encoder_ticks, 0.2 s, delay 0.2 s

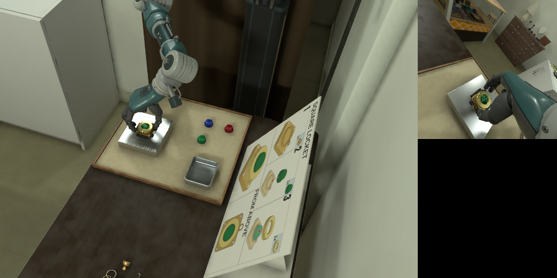R joints 32 20 -52 86 0 -99 99, 546 -127 60, 1 0 -100, 55 -84 0, 51, tips 15 14 124, 24 80 126, 6 80 125, -10 40 66, -21 39 59. Torso joints 773. Base. Camera 1157 337 901, -59 -25 -77, -44 90 4
2407,2278,1451,3024,2044,926,3179,51,15,14,124,24,80,126,6,80,125,-10,40,66,-21,39,59,773,0,0,2048

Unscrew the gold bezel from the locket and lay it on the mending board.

2419,2195,1506,2925,2011,823,3306,51,15,14,124,24,80,126,6,80,125,-10,41,66,-21,39,59,773,0,0,2048
